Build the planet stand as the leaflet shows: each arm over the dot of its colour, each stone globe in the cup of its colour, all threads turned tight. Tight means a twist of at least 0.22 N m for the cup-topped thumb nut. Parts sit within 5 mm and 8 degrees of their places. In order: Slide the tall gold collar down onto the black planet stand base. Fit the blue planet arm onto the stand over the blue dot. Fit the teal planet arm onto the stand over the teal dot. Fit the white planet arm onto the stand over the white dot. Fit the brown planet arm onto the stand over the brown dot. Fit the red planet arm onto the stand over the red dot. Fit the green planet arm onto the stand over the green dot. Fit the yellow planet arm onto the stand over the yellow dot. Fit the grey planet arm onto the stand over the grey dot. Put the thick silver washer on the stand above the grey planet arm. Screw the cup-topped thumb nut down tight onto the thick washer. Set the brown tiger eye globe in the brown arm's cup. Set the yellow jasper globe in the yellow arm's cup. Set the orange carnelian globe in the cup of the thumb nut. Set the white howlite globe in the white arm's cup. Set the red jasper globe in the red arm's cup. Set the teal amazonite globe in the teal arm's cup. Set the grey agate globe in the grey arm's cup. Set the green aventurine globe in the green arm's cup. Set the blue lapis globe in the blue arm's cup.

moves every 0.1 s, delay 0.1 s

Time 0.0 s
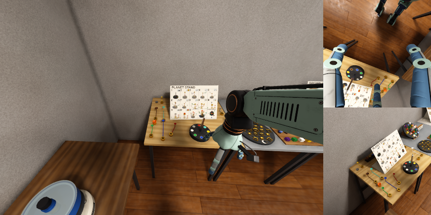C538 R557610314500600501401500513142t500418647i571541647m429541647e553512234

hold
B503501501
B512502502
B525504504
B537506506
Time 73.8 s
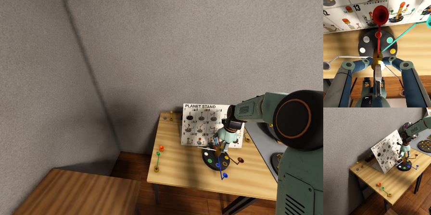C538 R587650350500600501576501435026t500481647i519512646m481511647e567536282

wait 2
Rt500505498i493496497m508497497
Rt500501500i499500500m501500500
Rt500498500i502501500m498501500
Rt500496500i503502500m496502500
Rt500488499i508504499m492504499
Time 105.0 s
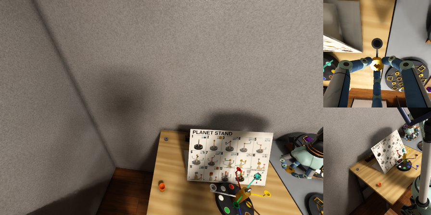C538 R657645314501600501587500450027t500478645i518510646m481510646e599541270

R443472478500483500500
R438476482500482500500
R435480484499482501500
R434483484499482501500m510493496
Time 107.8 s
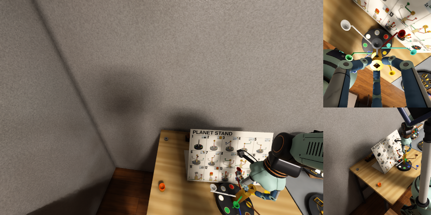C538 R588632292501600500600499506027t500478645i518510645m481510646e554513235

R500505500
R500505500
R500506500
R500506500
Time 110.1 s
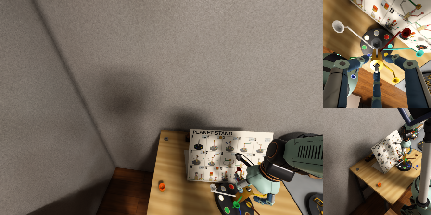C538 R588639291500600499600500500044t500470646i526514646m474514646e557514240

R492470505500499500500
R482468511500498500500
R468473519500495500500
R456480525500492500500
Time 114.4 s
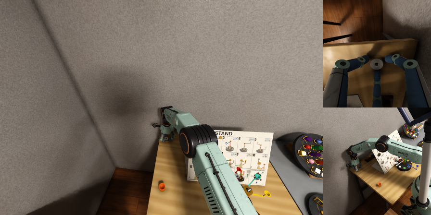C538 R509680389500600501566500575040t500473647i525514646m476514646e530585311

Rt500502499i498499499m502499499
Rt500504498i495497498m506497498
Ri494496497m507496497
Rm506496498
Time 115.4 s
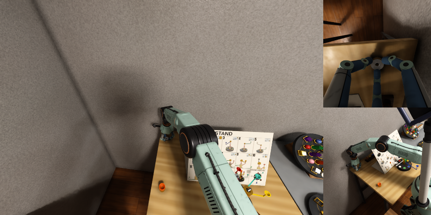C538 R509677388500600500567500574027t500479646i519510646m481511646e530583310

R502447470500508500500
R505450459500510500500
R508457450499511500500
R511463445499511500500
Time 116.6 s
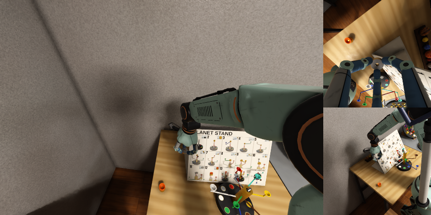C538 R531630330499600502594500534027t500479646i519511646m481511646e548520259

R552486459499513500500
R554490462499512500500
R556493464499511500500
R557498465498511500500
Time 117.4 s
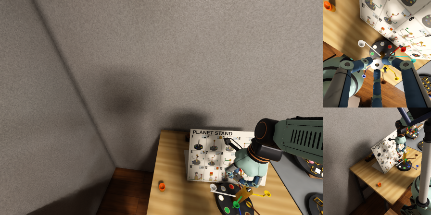C538 R577625298498600502600502501027t500479646i519511646m481511646e552512231

R524507487
R512504493
R504502498
hold
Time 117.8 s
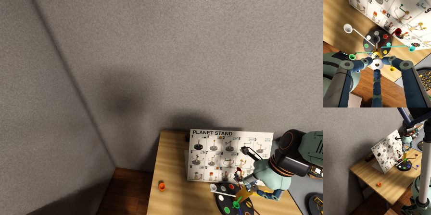C538 R588628291498600501600502498027t500479646i519511646m481511646e553512232

hold
hold
R499501500500500499500
R498502500499500498500
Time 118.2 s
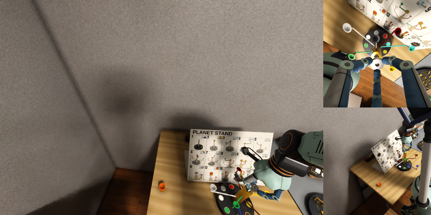C538 R589628291499600501600501498027t500479646i519511646m481511646e553512233

R498503501
R499505501
R500506500
R500505500
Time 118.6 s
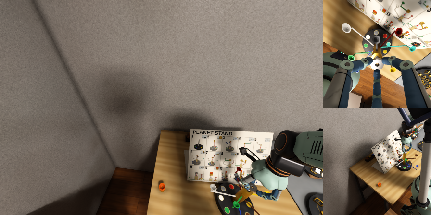C538 R588630291500600500600500498027t500479646i519511646m481511646e553512233

R500505500
R500506500
R500507499
R500506499
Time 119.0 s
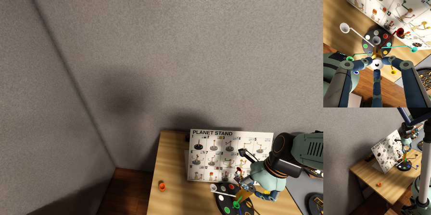C538 R588632292500600500600500498027t500479646i518510646m481510646e554513235

R501505500i497498499m505497498
R501505500t500503499i498499499m504498498
R500506500
R500505500
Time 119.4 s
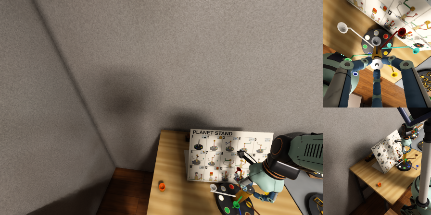C538 R588635291500600500600500498027t500479646i519510646m481510646e555513237

R501503500
hold
Rm504497498
Rt500504498i496499499
R500501500t500504499
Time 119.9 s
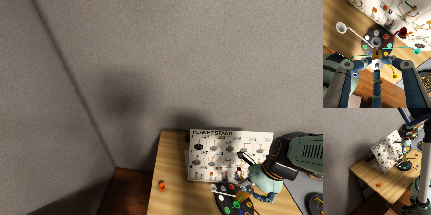C538 R588636291500600500600500498027t500479646i519510646m481510646e556513238

Rt500501500i499500500m501499500
Rt500499500i501501500m499501500
Rt500497500i503502500m497502500
Rt500495500i505503500m496503500
Rt500491500i507505501m493505501
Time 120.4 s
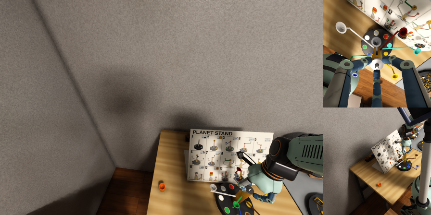C538 R588636291500600500600500498030t500477646i520511646m480511646e556513238

Rt500493500i505504501m495504501
hold
Rm498501500
hold
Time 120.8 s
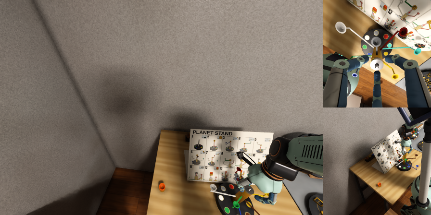C538 R588636291500600500600500498045t500469647i526515647m474515647e556513238

R500499500
R500492500
R499486500
R492484500500496500500
R482484499500490500500
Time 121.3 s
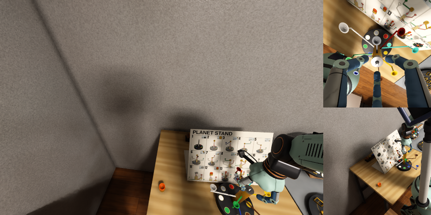C538 R587632291500600500600500499046t500469647i526515647m473516646e554513235

R466482498500478500500
R453480497500467500500
R446483498500461501500
R446490499499459501500
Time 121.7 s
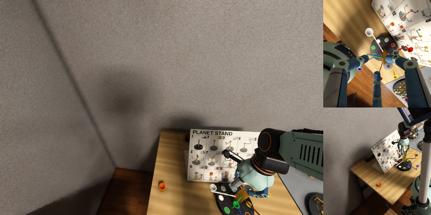C538 R571624291501600501593499536046t500469647i526515647m473516646e550512224

R449498501499458501500
R450505503500457501500
R452510505500458501500
R453513507499458501500
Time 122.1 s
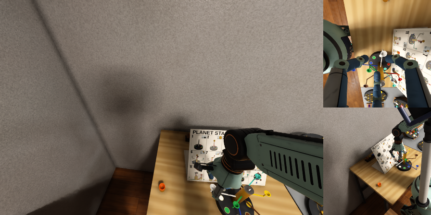C538 R549624291501600501554499584046t500469647i526515647m473516646e553512219

R456517509499458502500
R457520511499458502500
R459522512500458501500
R460524513500458501500
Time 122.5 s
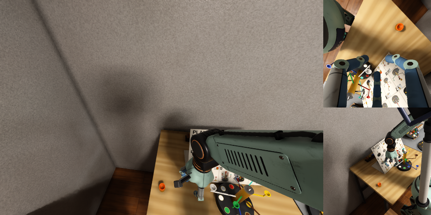C538 R530631295501600500494500600046t500469647i526515647m473516646e553512232

R461527514499458501500
R462530516499458501500
R464534516500459502500
R466538516500459502500
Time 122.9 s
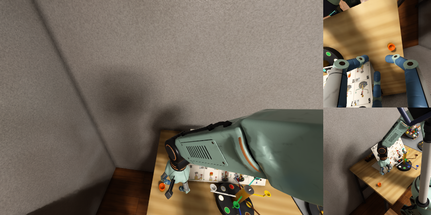C538 R513643302501600500436501577046t500469647i526515647m473516646e545516249

R471544515500460501500
R476547513500463501500
R486539507500474501500
R495528503501484501500
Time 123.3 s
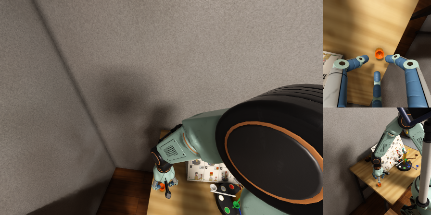C538 R501662308501600499405501531046t500469647i526515647m473516646e532526267

R499515501501492501500
hold
R500500500500500500500
hold
R500502500
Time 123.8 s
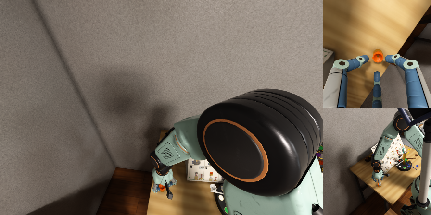C538 R501667308500600500402500521046t500469647i526515647m473515646e528530273

R500510499
R499518498
R498522498
R499522499
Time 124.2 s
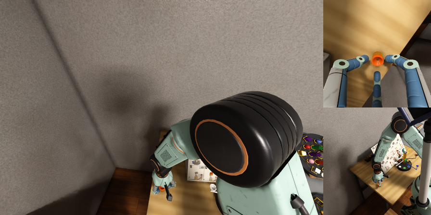C538 R500673308500600500402500521046t500469647i526515647m473515646e526533275

R500517500
R500510500
R500504500
hold
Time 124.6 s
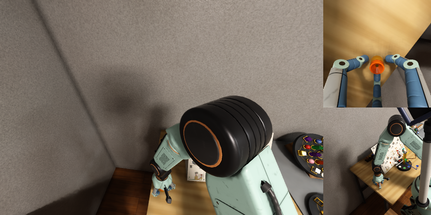C538 R500679308500600500402500521046t500469647i526515647m473515646e523537280

R500500500
hold
Rt500506500i495497500m505497500
Rt500512500i490494500m510494500
Rt500512500i490494500m510494500
Rt500502499i497498499m503499499
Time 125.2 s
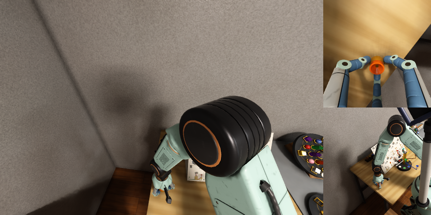C538 R500679308500600500402500521033t500476647i521512647m478512647e523538280

Rt500505497i492495496m508496496
Rt500511494i484491491m515491491
Rt500516493i480489489m519489490
hold
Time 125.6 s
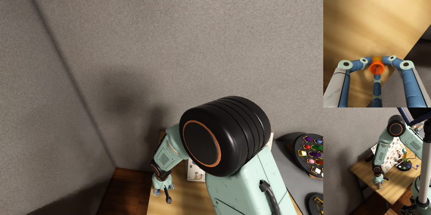C538 R500679308500600500402500521029t500478646i519511646m481511646e523538280

Rt500514494i482490490m517490491
hold
Rm517489491
R500499500
R501495500
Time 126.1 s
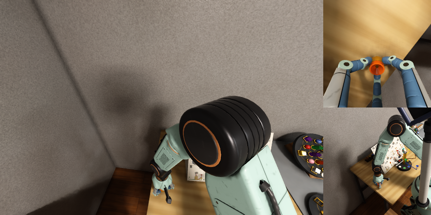C538 R500679308500600500402500521028t500478646i519511646m481511645e523538280

R504489499
R514482497
R525475495500499500500
R535466493
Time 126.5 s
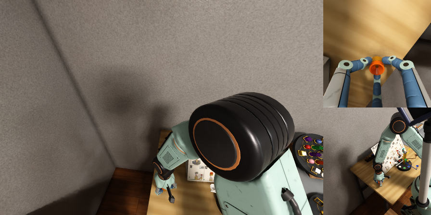C538 R504673307500600500402500521028t500478646i519511646m481511645e526534277

R542461492499497500500
R546459492499490500500
R547459492499484500500
R547459493499480499500
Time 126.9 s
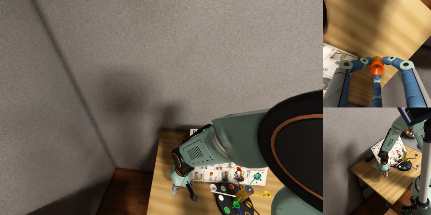C538 R523657303499600500401499511028t500478646i519511646m481511645e541522263

R547459493499477499500
R548460493499476500500
R549462493500476500500
R551466493500475500500
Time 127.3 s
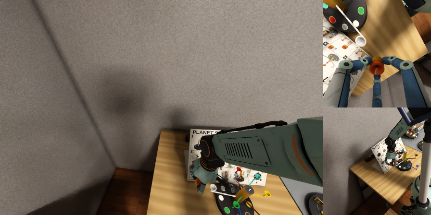C538 R543639300499600499403499477028t500478646i519511646m481511645e552514243

R554469492500475500500
R557476491500476499500
R558482490501478499500
R554491490501482499500
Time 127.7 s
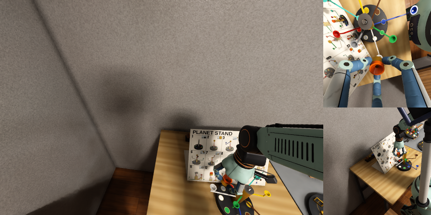C538 R567627296499600500417499444028t500478646i519511646m481511645e552512229

R549498490500486499500
R536502492499492499500
R523503495
R511502498
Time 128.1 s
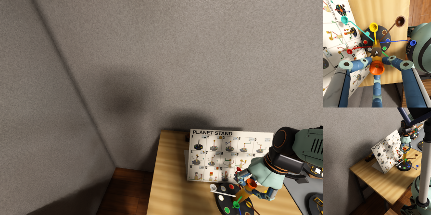C538 R585627292499600500428499431028t500478646i519511646m481511645e552512230

hold
R500500500
hold
hold
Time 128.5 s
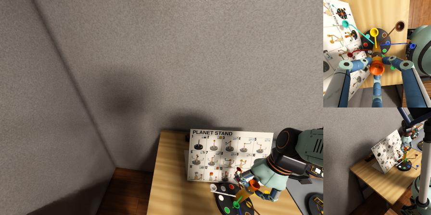C538 R587627291500600500428500431028t500478646i519511646m481511645e552512231

R501501500501500500500
R501502500
R501503500
R501504500
R500505500m516488491
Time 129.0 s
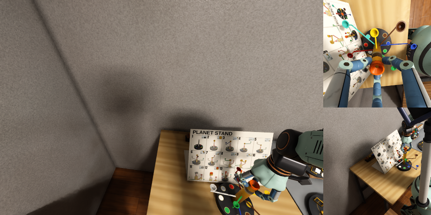C538 R587628291500600501428500431028t500478646i519511646m481511645e553512232

R500505500
R500505500
R500506500
R500499500
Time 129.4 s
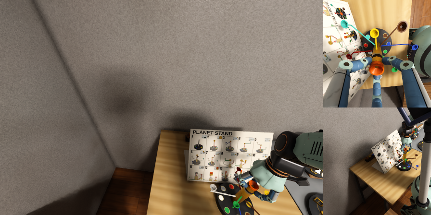C538 R588630291500600501428500431028t500478646i518511645m480510645e553512233

Ri484490492m518490491
hold
hold
hold
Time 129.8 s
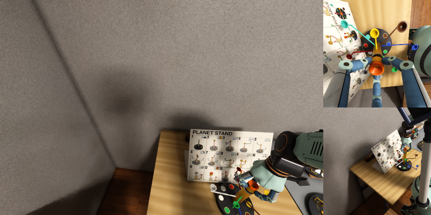C538 R587630291500600501428500431028t500478646i518510645m480510645e553512233

hold
R500497500
R500494500
R500494500
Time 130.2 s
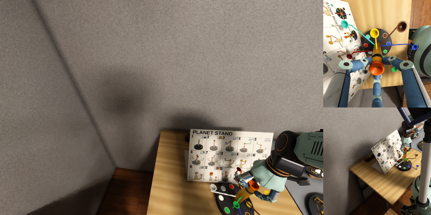C538 R587629291500600501428500431028t500478646i518510645m480511645e553512233

R500496500
R500497500
hold
hold
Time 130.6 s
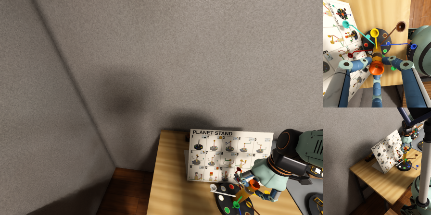C538 R587627291500600501428500431028t500478646i518510645m480511645e552512232

R500500500
hold
R500501499500501500500
R500502499
R500503499
R500504500501500500500
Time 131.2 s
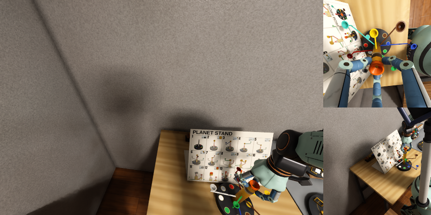C538 R587628291500600501427500432028t500478646i518510645m480511645e553512232

R500505500
R500505500t500515493i484490492m517489491
R500505500
R500505500
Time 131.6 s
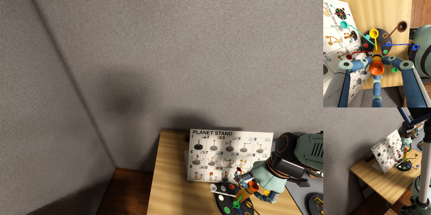C538 R588631291500600502427501432028t500478646i519510645m481510645e553512233

R500503500
hold
hold
R499501500500525500500
R499501500499549501500
